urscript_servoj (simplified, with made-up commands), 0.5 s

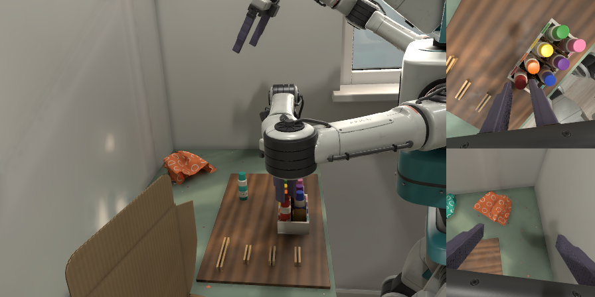R joints 118 26 -83 61 -94 95 -146, 642 -210 441, 50 0 -87, 0 -100 0, 128. L joints 87 44 -87 118 -91 92 -134, 389 160 117, -1 0 -100, -47 -88 0, 30. Torso joints 352. Base. Camera 95 1050 631, 43 -82 -37, -90 -44 -7
right: servoj([2.0650, 0.4606, -1.4443, 1.0577, -1.6451, 1.6591, -2.5491])
right: rq_move(0)
left: servoj([1.5269, 0.7674, -1.5230, 2.0546, -1.5855, 1.6013, -2.3455])
left: rq_move(196)
set_torso([0.352])
set_base([0.000, 0.000, 0.0000])

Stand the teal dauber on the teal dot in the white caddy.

left: servoj([1.6061, 0.5461, -1.4699, 1.7342, -1.5146, 1.6859, -2.4389])
left: rq_move(168)
